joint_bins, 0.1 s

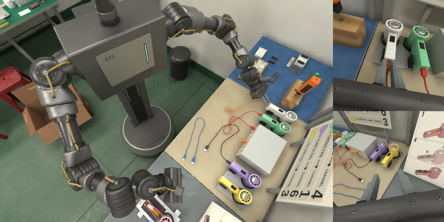R joints 50 18 -33 94 -70 -30 -113, 629 -33 222, 45 67 -59, 83 -55 1, 43. L joints -11 65 -9 95 -9 -27 -105, 517 625 65, 78 23 -58, 28 -96 0, 11. Torso joints 783. Base. Camera 593 -112 894, -39 22 -89, 54 84 -2

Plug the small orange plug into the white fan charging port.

128 128 128 127 128 128 128 100 131 127 127 126 126 128 127 0 128 128 128 128
